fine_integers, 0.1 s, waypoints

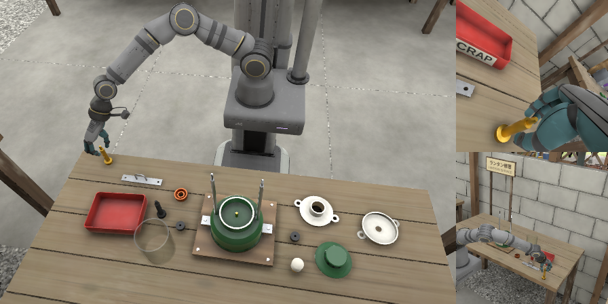R 366 -485 74, 0 0 -100, 88 -48 0, 26, tips 13 20 105, 17 59 106, 3 58 106. Base. Camera 907 44 868, -59 -11 -80, -15 99 -2
36560,-48462,7419,-26992,-16028,57,2564,1274,2021,10468,1739,5861,10563,295,5829,10569,0,0,0

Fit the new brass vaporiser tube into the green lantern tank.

36615,-48499,6282,-26990,-16185,2,2614,1292,1932,10467,1832,5889,10563,298,5848,10576,45,14,3
